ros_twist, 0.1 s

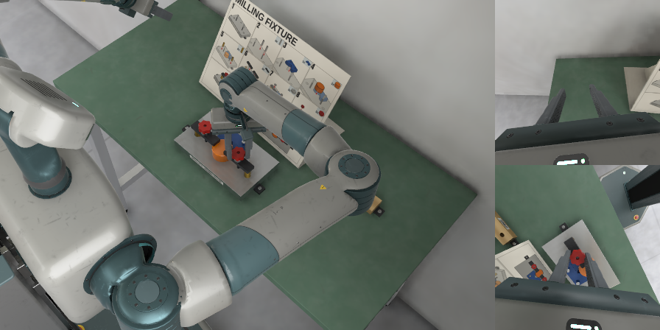R 501 74 943, 0 0 -100, -83 56 0, 35. L 606 583 1003, 62 18 -77, 28 -96 0, 60. Camera 3 -549 2124, 35 41 -84, 78 -63 2

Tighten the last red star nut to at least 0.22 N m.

right_twist: {linear: {x: 0.000, y: 0.000, z: 0.000}, angular: {x: -0.01, y: 0.02, z: -0.16}}
right_gripper: {position: 0.000}
left_twist: {linear: {x: 0.000, y: 0.000, z: 0.000}, angular: {x: 0.00, y: 0.00, z: 0.00}}
left_gripper: {position: 0.060}
